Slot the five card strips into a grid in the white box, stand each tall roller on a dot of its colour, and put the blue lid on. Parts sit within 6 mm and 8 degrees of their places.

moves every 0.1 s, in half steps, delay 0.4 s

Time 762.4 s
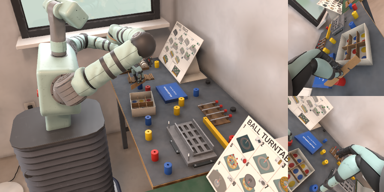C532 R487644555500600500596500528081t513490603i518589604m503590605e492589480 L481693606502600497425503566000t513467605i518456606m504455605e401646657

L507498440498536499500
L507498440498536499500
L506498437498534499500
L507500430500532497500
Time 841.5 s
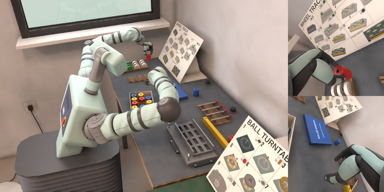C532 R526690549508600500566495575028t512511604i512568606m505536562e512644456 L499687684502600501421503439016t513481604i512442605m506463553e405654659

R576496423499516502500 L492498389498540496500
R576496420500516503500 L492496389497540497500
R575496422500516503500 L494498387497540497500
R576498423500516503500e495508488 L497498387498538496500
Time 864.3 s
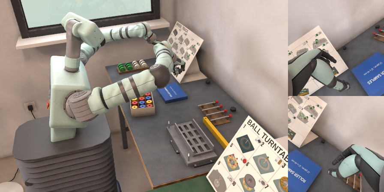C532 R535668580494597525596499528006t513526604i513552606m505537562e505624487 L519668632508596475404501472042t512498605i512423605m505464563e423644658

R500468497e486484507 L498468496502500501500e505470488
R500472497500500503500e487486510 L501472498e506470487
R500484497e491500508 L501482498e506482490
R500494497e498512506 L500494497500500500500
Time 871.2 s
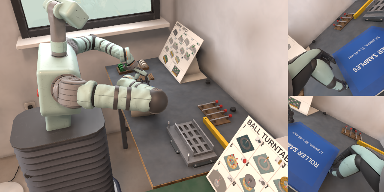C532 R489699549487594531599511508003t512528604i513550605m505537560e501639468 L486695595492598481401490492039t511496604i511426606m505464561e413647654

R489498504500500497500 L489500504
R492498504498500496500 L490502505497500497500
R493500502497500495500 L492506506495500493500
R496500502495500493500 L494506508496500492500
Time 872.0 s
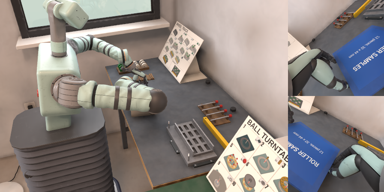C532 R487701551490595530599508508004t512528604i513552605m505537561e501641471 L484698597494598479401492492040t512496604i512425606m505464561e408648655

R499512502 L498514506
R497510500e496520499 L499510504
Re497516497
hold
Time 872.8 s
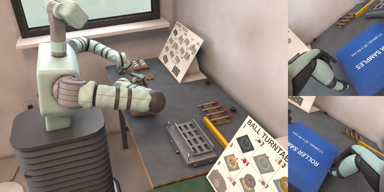C532 R487704552495596526600503508004t512528604i513551605m505537561e500644475 L483703600500597475400498492042t512498604i512424606m505464562e402650656

R500436482t500474502i499524502 L499410507t501512499i501488498
R499424489t500466499i499531500 L499422504
R499424492t500472497i500527497 L497444503t500504499
R498440493 L499470502
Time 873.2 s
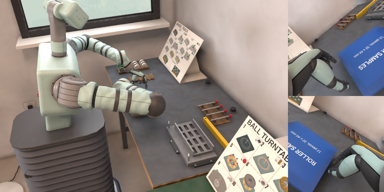C532 R487703549495596526600503508004t513527604i513552605m505537561e500647471 L483699602500597475400498492043t512499604i512423606m505464562e402646657

R498460496i501507498 L498488499
R500478497
hold
hold
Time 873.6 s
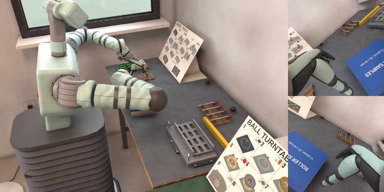C532 R487688546495596526600503508051t513496605i512582606m505537562e501637468 L483683604500597476400498492060t513510603i513411604m505464562e401635659

hold
hold
hold
hold
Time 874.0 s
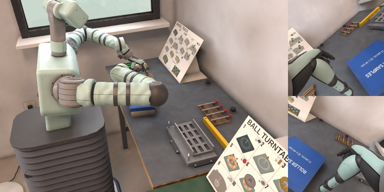C532 R487682546495596526600503508061t513490603i513589604m505537562e502632468 L483682604500597475400498492060t513510603i513411604m505464562e401634659

hold
hold
hold
hold
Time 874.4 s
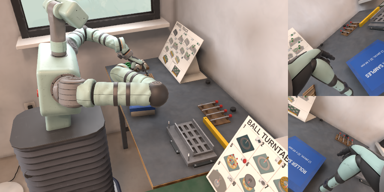C532 R487682546495596526600503508061t513490603i513589604m505537562e502632468 L483682604500597475400498492060t513510603i513411604m505464562e401634659

hold
hold
hold
hold
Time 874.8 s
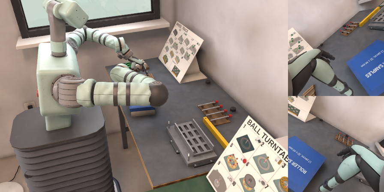C532 R487683546495596526600503508061t513490603i513589604m505537562e502632468 L483682604500597475400498492060t513510603i513411604m505464562e401634659

done
